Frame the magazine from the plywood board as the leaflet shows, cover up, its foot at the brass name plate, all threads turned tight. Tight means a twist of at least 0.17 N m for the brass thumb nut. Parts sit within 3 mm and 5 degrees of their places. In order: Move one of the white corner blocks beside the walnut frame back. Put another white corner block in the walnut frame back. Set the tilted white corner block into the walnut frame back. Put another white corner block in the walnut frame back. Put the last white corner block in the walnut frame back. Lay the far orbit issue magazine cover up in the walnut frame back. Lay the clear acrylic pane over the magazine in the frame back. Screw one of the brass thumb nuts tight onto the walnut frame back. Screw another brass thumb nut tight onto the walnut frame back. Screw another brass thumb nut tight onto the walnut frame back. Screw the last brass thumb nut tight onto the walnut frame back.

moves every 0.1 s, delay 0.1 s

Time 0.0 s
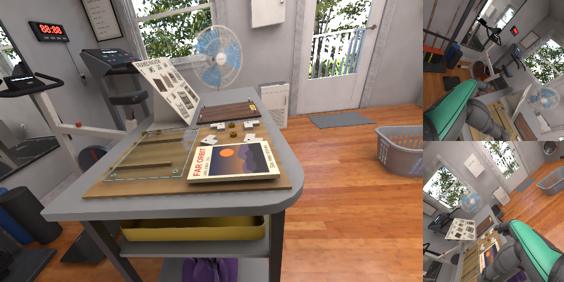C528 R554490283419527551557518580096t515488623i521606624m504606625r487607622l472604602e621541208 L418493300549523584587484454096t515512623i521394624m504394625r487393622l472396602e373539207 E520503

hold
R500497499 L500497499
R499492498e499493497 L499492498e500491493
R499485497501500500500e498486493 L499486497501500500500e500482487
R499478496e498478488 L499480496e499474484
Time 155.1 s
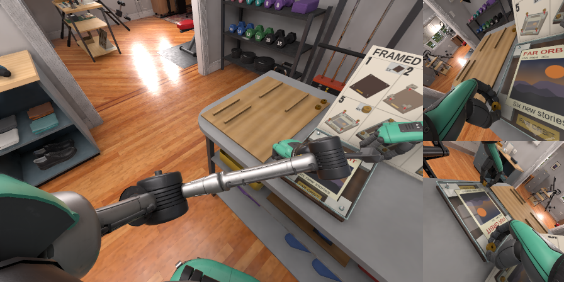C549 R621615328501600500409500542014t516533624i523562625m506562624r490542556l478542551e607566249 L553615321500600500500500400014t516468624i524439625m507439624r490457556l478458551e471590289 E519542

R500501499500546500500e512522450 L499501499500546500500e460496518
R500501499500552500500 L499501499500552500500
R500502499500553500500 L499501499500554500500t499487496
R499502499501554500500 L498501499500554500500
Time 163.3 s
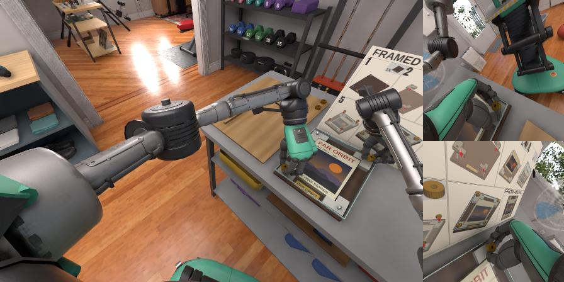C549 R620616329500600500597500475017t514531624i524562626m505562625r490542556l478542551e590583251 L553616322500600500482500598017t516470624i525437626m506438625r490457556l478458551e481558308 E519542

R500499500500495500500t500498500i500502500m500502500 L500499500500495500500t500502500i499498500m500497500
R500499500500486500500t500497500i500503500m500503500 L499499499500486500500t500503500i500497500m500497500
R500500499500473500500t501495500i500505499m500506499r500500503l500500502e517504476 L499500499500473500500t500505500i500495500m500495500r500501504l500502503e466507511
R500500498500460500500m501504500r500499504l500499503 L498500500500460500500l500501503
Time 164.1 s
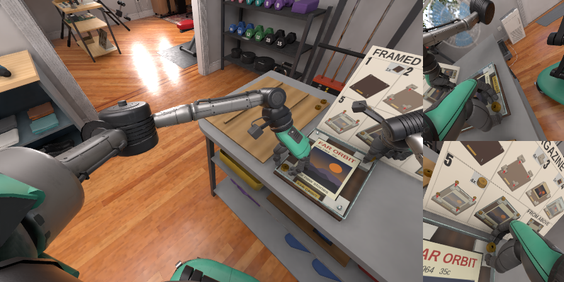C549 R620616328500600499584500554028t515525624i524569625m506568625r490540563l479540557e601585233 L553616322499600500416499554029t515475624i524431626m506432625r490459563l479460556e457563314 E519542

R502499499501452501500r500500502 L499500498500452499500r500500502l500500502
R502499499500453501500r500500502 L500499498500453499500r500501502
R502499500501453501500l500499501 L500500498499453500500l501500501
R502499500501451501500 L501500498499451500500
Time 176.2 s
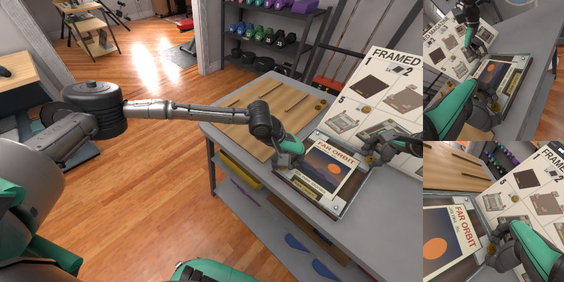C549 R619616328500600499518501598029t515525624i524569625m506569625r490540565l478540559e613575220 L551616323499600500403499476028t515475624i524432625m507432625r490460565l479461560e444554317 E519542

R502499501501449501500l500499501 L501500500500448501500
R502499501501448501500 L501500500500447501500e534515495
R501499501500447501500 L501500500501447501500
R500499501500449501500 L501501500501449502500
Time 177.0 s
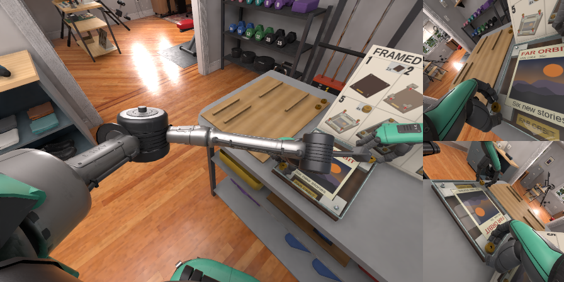C549 R619616328500600500410500543029t515525624i524569625m506569625r490540566l479539560e608566246 L552615323501600500499500400028t516475624i524432625m507432625r490460566l479461560e466565311 E519542

L499500499500499501500
hold
hold
R500500498t500503500i500496500m501497500 L499500500500500500500t499498500i500502500m500503500
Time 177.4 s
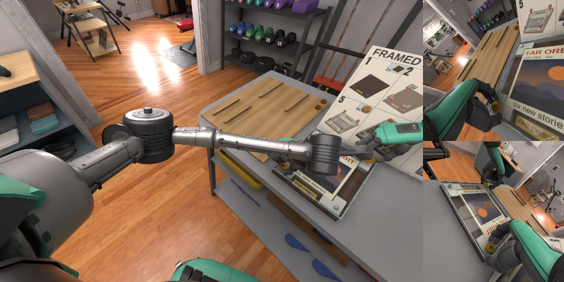C549 R619616328500600500408500538029t515525624i524569625m506569625r490540566l479539560e608565248 L552616323500600500504500400028t516475624i524432625m507432625r490460566l479461560e468565311 E519542

R500499496500499500500t500504500i500495500m501491500 L499500501t499492500i500508500m500505500
Ri500495500m500496500 Lt500497500
Rt500503500i500495500m500496500 L499500500500499500500t500497500i500504500m500505500
R500500500t500503500i500496500m499500500 Li499499500m500501500
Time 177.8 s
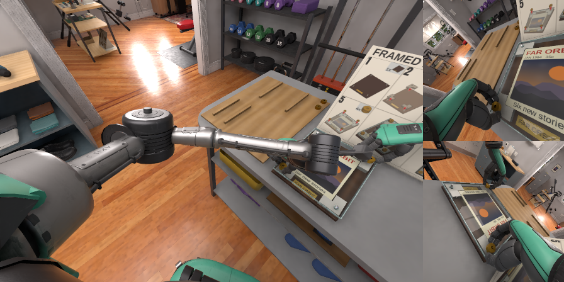C549 R619616327500600500407500537021t515528624i524564625m507564625r490540566l479539560e608565247 L551616323500600500504500400019t515470624i524438625m507436625r490460566l479461560e467565311 E519542

R499500500500502500500t500503500 L500500500500502500500t501493498i499502499m500502499r500500499l500500499
R500500500500510500500t500504500i500499500 L500500500500510500500t501489497i499504499m499503498r500500497l501500497
R500500500500520500500t500502499i499497499m500498499l500500499 L499499500500520500500i499505498
R500500499500535500500t501507498i499495499m500496499r500501498l500501498 L499499500500535500500t501490497r500500497l501499497e470490511
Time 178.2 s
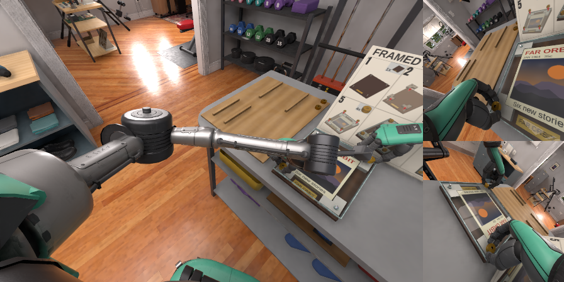C549 R619616327500600500409500542017t515530624i524561626m506564625r490540566l479539560e609566245 L551616323500600500500500400016t515469624i524437625m506438624r490460564l479461558e466565311 E519542

R500500499500546500500t501508498i499494498m500496499r500500497l501500497 L499499500500546500500t500489497i499507498m500504499r500500497l501500497
R500499499500552500500t502510498i499494498m500496499r500500497l501501497 L499499499500552499500t500487496r500500497l500500498e458484510
R500499500500553500500t502510497i499493497m500495498r500500497 L499499499499553499500i499508498m500504498r500500497l500500498
R499499500501552500500t503512496i498492497m500494497r500500497l500500498 L499499500499552499500t500487496i499510498m500506498r500499497l500500498
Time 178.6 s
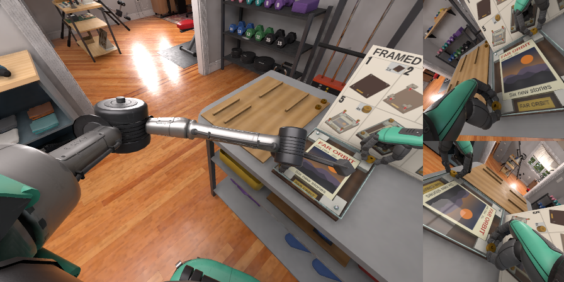C549 R619616327500600499448501585015t514532624i524561626m506562625r490540563l479539557e613572228 L551616323499600500445500417015t515467623i524437625m506439624r491460560l479461555e453560315 E519542

R499500500501550500500t503514495i498491497m500493497r500500497l500500498 L499500500499551499500l500499498e479482505
R499499500501547500500r500500497l500500498 L500500499499548499500i499510497e490478506
R499499500500543500500r500500497l500501498 L500499500499544499500r499499499l500499499
R499499500500542500500l500501498 L500499500499541499500
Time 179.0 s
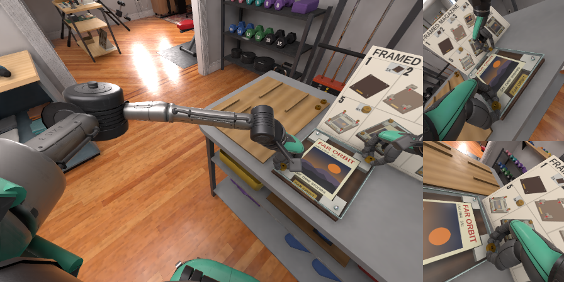C549 R619616327500600500516500599014t515532624i524561625m506562624r491540560l479540554e615573219 L551616324499600500404499474014t514467623i524437625m506439625r491459558l479460552e444553317 E519542

R499499501500542500500 L500499500500541498500
R499499501500543500500r499501499l500501498 L500499500500542499500r500499499l500499499
R499499501499546500500 L501499501500546499500
R499499501499550500500 L501499501500550500500
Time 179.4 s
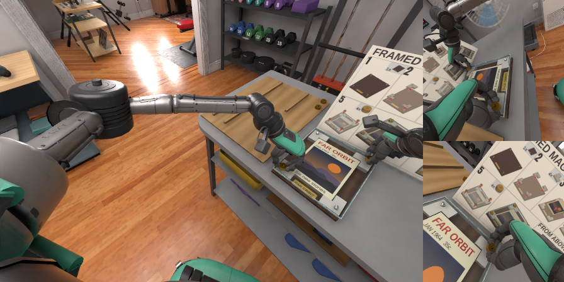C549 R619616327499600501568500573014t515532624i524560625m506561624r490540558l479541552e610579224 L551616324499600501405499531014t514467623i524438625m506439625r490458557l478459552e448554317 E519542

R499499501499552500500r500501499 L501499501500553499500e551501493
R499499501499553500500 L502499501500553500500
R499499501499546500500 L502499500500546500500
R499499501498536500500r500502499 L501499500500536500500
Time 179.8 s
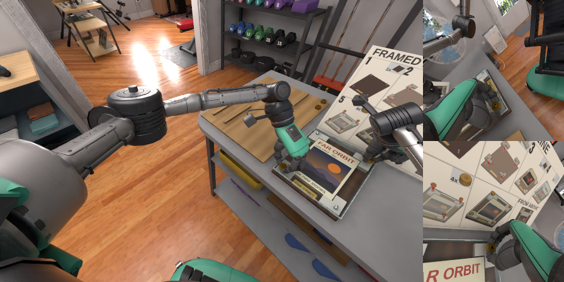C549 R619616328499600501600501510014t514532624i524560625m506561624r490541557l478542551e599583240 L552616324500600500450500586014t514467624i524438625m506439625r490458556l478458551e467556314 E519542

R499499501498522500500 L501498500501521500500
R498499501 L501499500501509501500
Rt504513496i498493498m500495498 L500499500
Rt504513496m500494498
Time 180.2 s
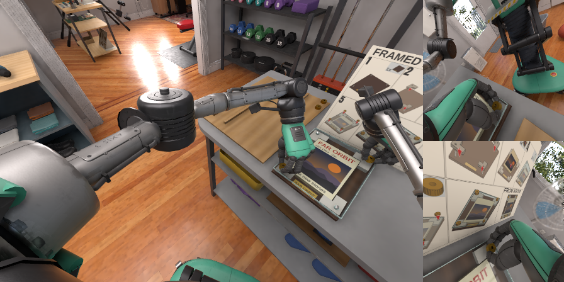C549 R619616328500600500597500475014t514532623i524560625m506562624r490543556l478542551e593582249 L552616324500600499482501598014t515467624i524438625m506440624r490458556l478458551e480554310 E519542

Rt503512497 Lt501488496i498508497m500504498r500499500
Rt501505499i500496499m500498499 Lt500495499i499503499m500502499
R499499500t499499500i501500500m500500499 Lt500501500i500499500m500499500r500501500
Rt499499500i500501500m500501500 L500498500t500501500m500499500r500501500
R499498500t500498500i500501500m500501500 L500498500t500502500i500499500m500499500
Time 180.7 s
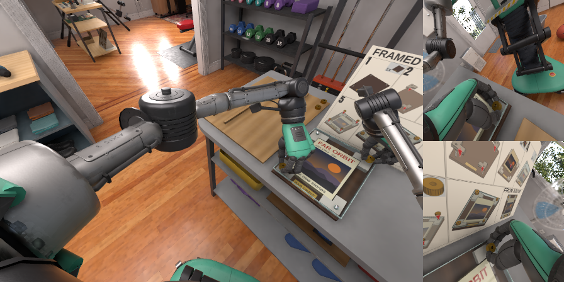C549 R619616328500600500597500475016t515532624i524562626m506563625r490543556l478542551e593582250 L552616324499600500482500598016t515468624i524437625m506439625r490458556l478458551e480554310 E519542

R500493500t500498500i499502500m500502500 L500494500t500502500i500498500m500498500
R500489500t500495500i500504499m500504500 L499489500t500504500i500496500m500495500
R500490500500493500500i500506499m500505500r500499502l501498503 L499490500500492500500t500504500i500496500m500494500r500502503l501502503
R499495499500482500500m500503500r500498506l500498505e514501484 L499495500500482500500r500501506l500502505e475500511
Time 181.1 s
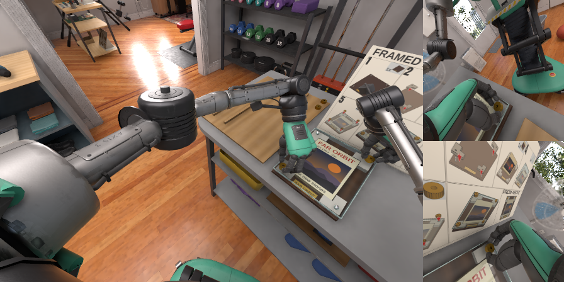C549 R619613328500600500597500475022t514529624i524565626m506566625r490543556l478542551e593581250 L552613324500600500482500598022t515471624i524434625m506436625r490458556l478458551e480553310 E519542

R500499498500468500500t501498500i500502500r500499504l500499504e522503470 L498499500500468500500t500502500i499499500r500501505e458503515
R500500498500455500500r500497504l500500502 L498499500500455500500
R500500498500448500500r500498504l500500502 L498499499500448500500r500500502l501500502
R499499498500446500500 L498499499500446500500r500500502e446496508
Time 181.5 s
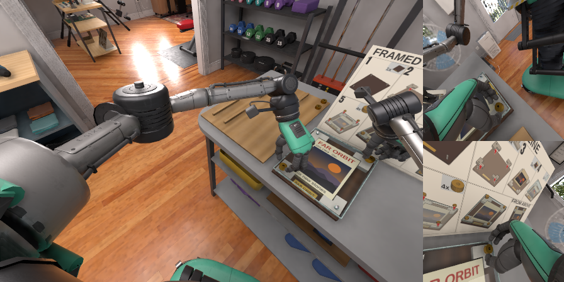C549 R619612328500600500599500516029t515525624i524569625m506569625r490541561l478540555e600582240 L552612324499600500444499583028t514474624i524431625m506432625r490460562l478461556e465554315 E519542

R500499498501450501500 L498500498499449499500r500500502l500500502
R501499499501454501500r500501501l501500502 L499500498499454499500r500500502l500500502
R501500499501456501500r500501501 L499500498500457499500r500500502
R501499499501457501500r500501501 L500500499500458500500
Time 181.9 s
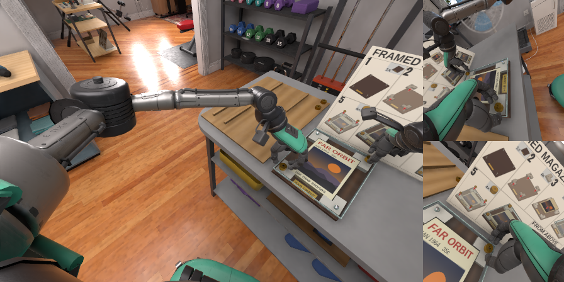C549 R619612327500600499564500577029t515525624i524569625m506569625r490539565l478539558e610579224 L551613324499600500403499526028t514475624i524431625m506432625r490460564l478461558e447551318 E519542

R502499499501458501500r500500501l500500501 L499500498500458500500
R502499499501457501500 L500500498500456500500l500500501
R502500500500454501500 L500500499500453500500
R502499501500451500500 L501500500500450500500
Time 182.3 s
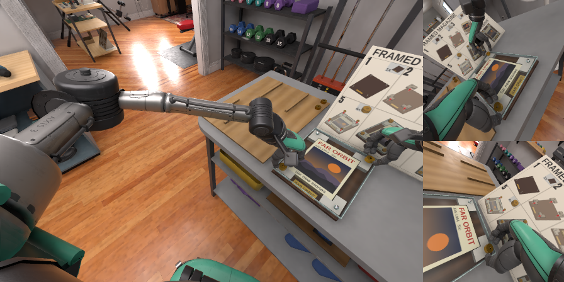C549 R619613327500600499508501600029t515525624i524569625m506569625r490540566l479539559e615573219 L551612323499600500406499467028t514475624i524431625m506432625r490460566l479461559e444549318 E519542

R501500501501448501500 L501500501500448501500
R501499500501447501500 L501500501500446501500
R500499500500447501500 L501500501501446502500e545513492
R500499501500451500500 L500500500501451502500
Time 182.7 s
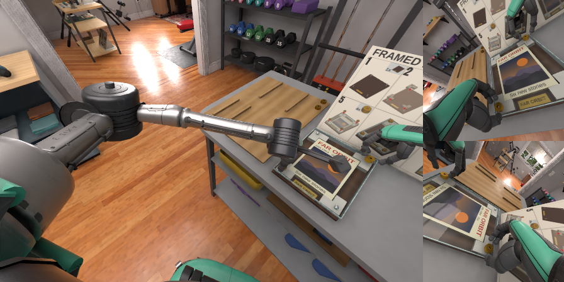C549 R619613327500600500441500580029t515525624i524569625m506569625r490540566l479539559e614571230 L551612323501600499451500413028t514475624i523431625m506432625r490460566l478461560e454555317 E519542

R499499501500460500500 L500500500500460502500
R499499500500473500500 L499501499500473501500
L499500499500487501500
hold
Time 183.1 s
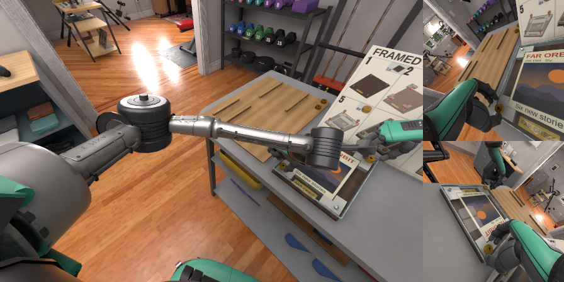C549 R619612327500600501407499536029t515525624i524569625m506569625r490540566l479539559e609564247 L551612323501600500506500400028t514475624i524431625m506432625r490460566l478461560e468559313 E519542

hold
hold
Rt500504500i500495500m500495500 Lt501496500i500505500m500505500
R501500500t500509500i500490500m500490500 L500500499t501490500i500511500m500510500
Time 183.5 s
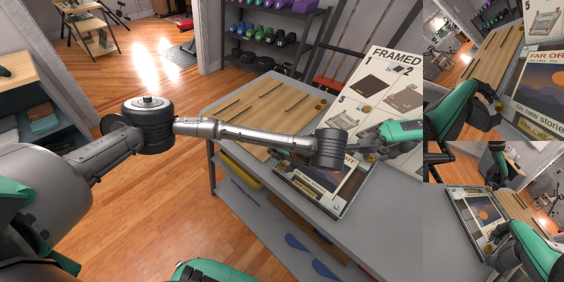C549 R619612327500600500406500533028t515525624i524569625m506569625r490540566l479539559e608563248 L551612323500600500509500400028t514475624i523431625m506432625r490460566l478461560e469560312 E519542

Rt500510500i500490500m500490500 Lt500492500i500508500m500507500
Rt500503499i499498499m500498499 Lt501490498i499505499m500504499r500500499l501500499
Rt502516494i498492497m500493496r500501498l500500498 Lt500501501i500502500m500501501r500500501l501500500
Rt500501501i500498501m500498501r500501500l500499500 Lt500499501i500502500m500503501r500500501
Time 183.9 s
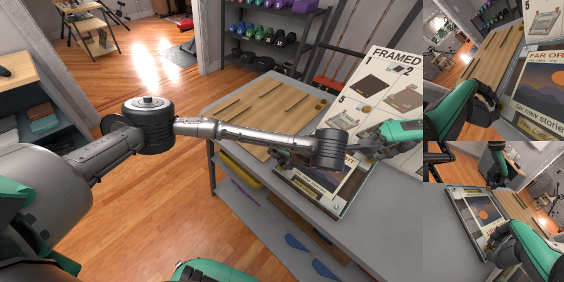C549 R620612327500600500406500534010t515534623i524559625m506560624r490540566l479539559e608563248 L551612323500600500509500400008t515464623i523441625m506440624r490460565l479461559e469560312 E519542

Rt499497502m500499502r500500501 Lt500499500m500501500
R500501500t499494503i501503501m500503502 L500501500t502480492i498511496m500510495r500500498l500500498
R500503500t501514496i498492497m500493497r500500499l501501499 L500503500t500499500i501500500m500501500r499500500l499500500
R500505500t500501500i500500499m500499500r499500500l501501500 L500506500t500494498i500502499m500503499r500500499l500500499
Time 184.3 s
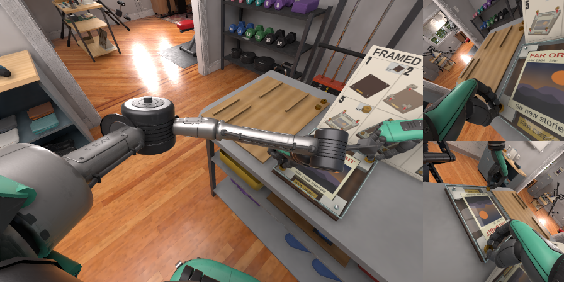C549 R620613327500600500406500534007t515536624i524557625m506558625r490540566l478539559e608563248 L551613323500600500509500400000t516456621i523447624m506446623r490460565l479461559e469560312 E519542

R500507500i500501501m500501501l500500501 L500508500t500503502i501498501m500498501r500500497l501500497
R501510500r500500501 L500511500t499506502i501495502m500497501r500500501l500500501
R502512500t499493502m500504501 L500513500t499508503r500500502
R502514500499501500500t500493503 L500515500499501501500t499509503i501494503r500500502l500500502e500502500
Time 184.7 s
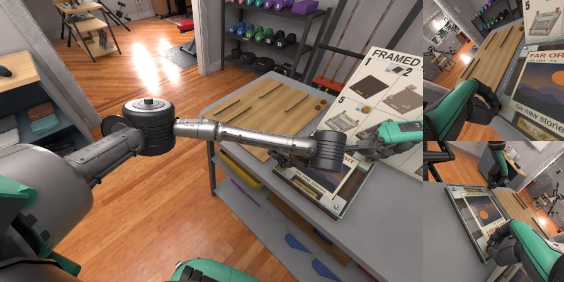C549 R620613328500600501406500534000t515542622i524557626m506554624r490540566l478539560e609564250 L552613324501600501509501400000t515458622i523447624m506445624r490460565l479461559e470561313 E519542

R502514500499509500500t500491503m500505502 L500515500499509501500t499511503i501493503m500497502e493499503
R502514500499519501500t500490503 L500516500499520502500t499512504i502492503
R502515500499533501500t500489503 L500516500498534502500t499513504i502491503m501497502
R502515500498545501500t500488503m501503502 L499516499498545502500t499514504i502490503m501496502e462492510
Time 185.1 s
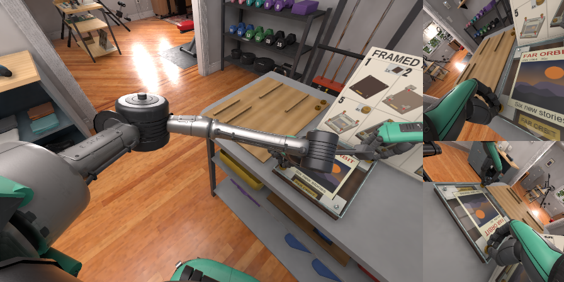C549 R620613328500600501413500550001t515541623i524557626m506557624r490540566l478539560e610566246 L552613324501600502491502400000t515457623i523447624m506444624r490460566l479461560e467559315 E519542

R502515499498552501500t500488503m501503502e513515447 L499516500499551502500t499516504i503490503e459489509
R502515499499553501500t500487504 L499516499499553502500t499518504i503489503e461489506
R502515499499552501500t501487504 L499516499499553501500t499519504i503488503m500496502e467490504
R501515499499551501500t501486504m500503502 L499516499498552501500t499520504e477488503
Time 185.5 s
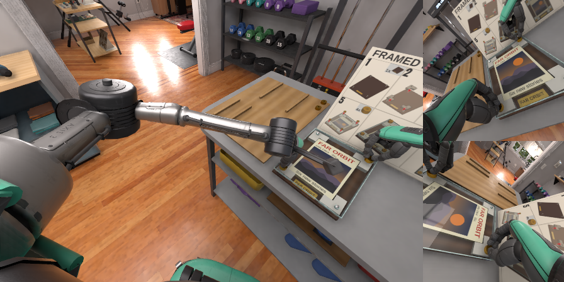C549 R620613328501600501467499595002t514540623i524557626m507557625r490540566l478539560e616571227 L552613325501600501428501430000t515457623i523446625m507443625r490460566l479461560e452553318 E519542

R500515499499547501500t501485503 L499516499498548501500t499522504i503487503e489484503
R500515498499542501500t501484504 L499516500499543501500t499523504
R500515498499539501500t502483504 L499515500500539501500t500523503i503487503m501496502
R500515498499539500500 L498515501500538501500t500523504i501493502
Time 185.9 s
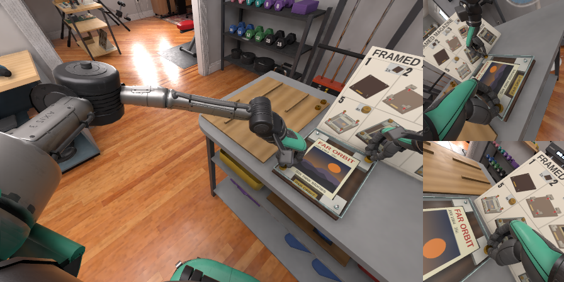C549 R620613328500600502530499595003t514540624i524557626m507558626r490540566l478539560e616573220 L552613324501600501401501488005t514460623i525437627m506443625r490460566l479461560e446546320 E519542

R498516499498538500500t502482503m499502501 L498515502499538501500t500523504i498506499
R497516500498541501500t501484502m499501501 L497515502499541501500t501514503i498509498m500498502
R498514500498546501500t500504499i500501500 L497515503500546501500t501498500i498511497m499503499r500499498l500500499
R499513500497551501500t499511498m500499500 L498515503500551501500t500504502i500503499m499502499r500499500l500501500
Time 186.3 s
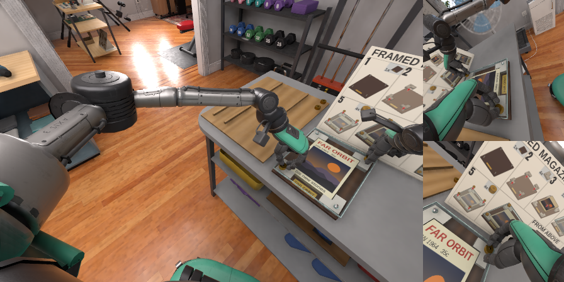C549 R620614329500600503582498557018t516525627i523556625m506560627r490540566l478539560e608580229 L552613325500600501413499550003t516460622i524443626m506441626r490460565l479461559e454552319 E519542

R499513501497553501500t499511498m500498500 L500514503499553500500r500500501
R498512501497548501500i501503501 L500514502499548500500t498509503i500499500
R498512500497538501500t500505499m500497499 L500514502499539500500t497510503m500503498l500499500
R498512500498526501500t500505498 L500514502500526501500t496512503
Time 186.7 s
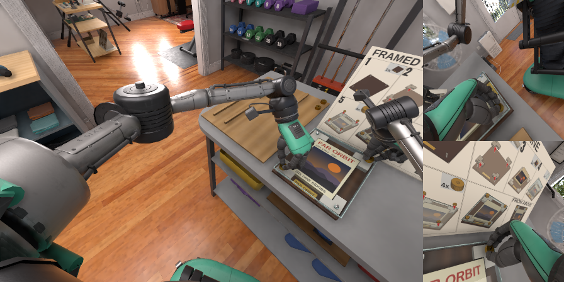C549 R620614329501600502600499501011t515533625i524556625m506561627r490540566l478539560e599583242 L552613325501600500457500590001t518458623i524443625m506441626r490460566l479462560e469554315 E519542

R498512501498513501500t500506498i500503501m501495498 L500514502500513501500t496513503
R499512501m501494498 Lt495514503
Rt500506499 L500514503500501500500t495515504m501503499
Rt501506498i499500500m499494497r500500499l501500499 L499514503500501500500t494515504
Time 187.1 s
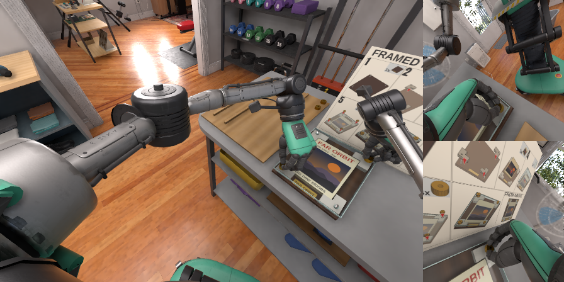C549 R620614329501600502599499484010t515534625i524556625m507561627r490540566l478539560e595582249 L553613325500600500473500596002t517459623i524443625m506442625r490460566l478461560e478553313 E519542

Rt501508498i499498500m499493497r500500497l501501498 Lt494516504m500504499
Rl501500497 Lt494516503
Rr500500497l500500498 Lt494517503
Rt501508497l500500498 Lt493518503m500504498
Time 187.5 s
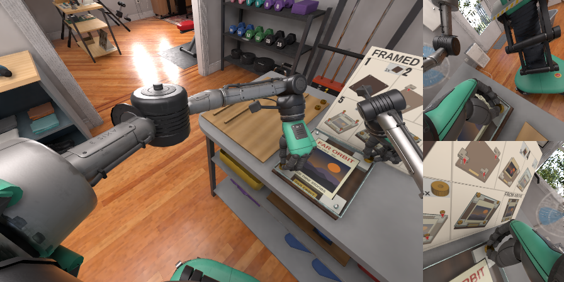C549 R620614329501600502599499484007t515536624i523556625m506561626r490540564l479539557e595582249 L553613324500600501474499596003t516460623i524442625m507442626r490460566l478461560e478553313 E519542

R499509500t501508497i499497499m500492497r500501498 L500512505
R499504500t501507498r500501497l500501498 L500507505t493518503
R499500501t500508497i499496498m500491496l500501498 L499503505t493519503m499504498
R499497501t500509497r500501497l500501498 L499500505t493519503e498496502
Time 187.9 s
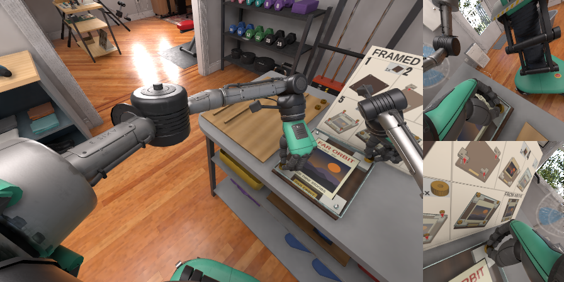C549 R619613328501600501599500484005t516539623i524556625m507561626r490541561l479540555e595582248 L552613324500600500474500596005t515462624i524442625m507442626r490460566l478461560e477553312 E519542

R498496500499496501500t500510496i499495498m499491496l500501498 L498497503499495500500t499503501e493496503
R498496500500487500500t501512496m499490496r500501498l500501498 L498497501500486500500t504489499i500501500
R498496499500473500500 L497498500500473500500t505487498m500501499
R499498498500459500500r499501498l500501499e525499464 L497500498500460500500t504491498m500498501e452503512
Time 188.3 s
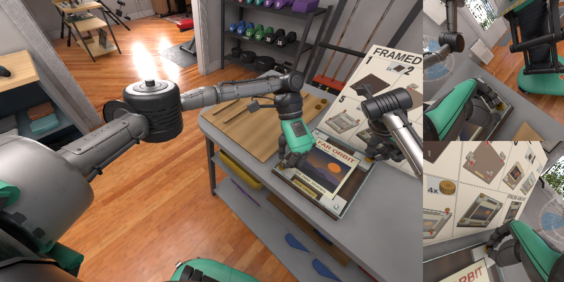C549 R618613328500600500600500496004t517539623i524557625m506560626r490542558l478541552e596582246 L552612324499600500461500592011t512470626i524442625m506446624r490460566l478461560e473552313 E519542

R499498498500451500500t500510496m500491496 L497500498500451500500m500497501
R499499498500448500500t498492503i501503502m500502501r500498509l501497508 L498500498500448500500m500498501e449493509
R500500498500450501500i501503501l501497508 L499500498499450499500
R501501498501454501500 L499500499499455499500
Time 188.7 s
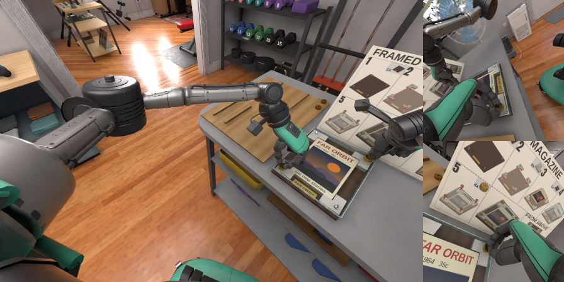C549 R619612328501600499580500560000t516541623i524556625m506555625r490541562l479539556e606580231 L551612324498600501412498548006t515464624i524443625m506443625r490460566l478461560e454551318 E519542

R501500499501458501500 L499500499500458499500
R501500499501460501500 L500500498500460500500
R502500499501461501500 L500500497500461500500
R502500499501460500500 L500501498499460500500e500503499
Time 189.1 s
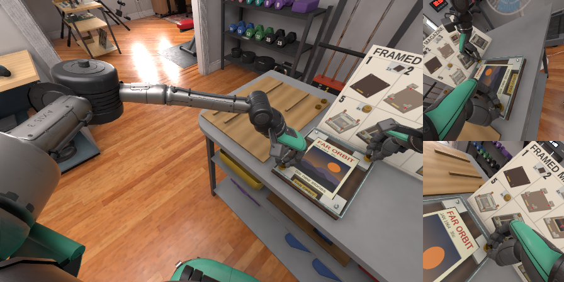C549 R618612327500600500533500594006t515537625i524558625m506557626r490540566l479539560e613576221 L551612324499600500400499490006t515464624i524443625m506443625r490460566l478461560e445545319 E519542

R502500499500456500500 L500501499500456500500
R502500500500452501500 L500501500500452501500
R501500500500450501500 L501500500501449501500
R501500500501448501500 L501500501501448501500e535512496
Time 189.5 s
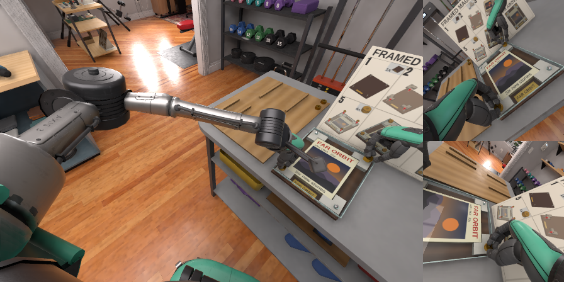C549 R619612327500600499470501596006t515537625i524558625m506557626r490540566l479539560e615572222 L551612324500600499425499434006t515464624i524443625m506443625r490460566l478461560e447548319 E519542

R501500500500447501500 L501500501501447501500
R500500501500450501500 L500501500500449501500e543511491
R499499501500458500500 L500501499500457501500
R499499500500468500500 L499501500500468502500
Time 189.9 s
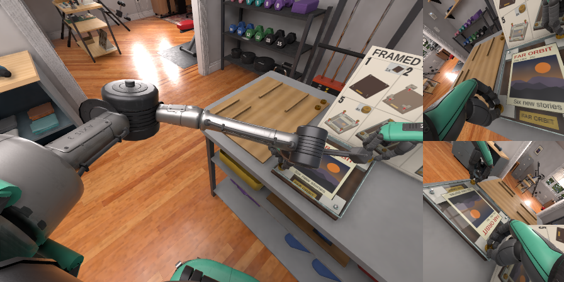C549 R619613327500600500415499553006t515537625i524558625m506558626r490540566l479539560e611568239 L551612324501600500487500401006t515464624i524443625m506443625r490460566l478461560e462553316 E519542

R500499500500483500500 L499500500500482502500
R500500500500494500500 L499500499
hold
hold
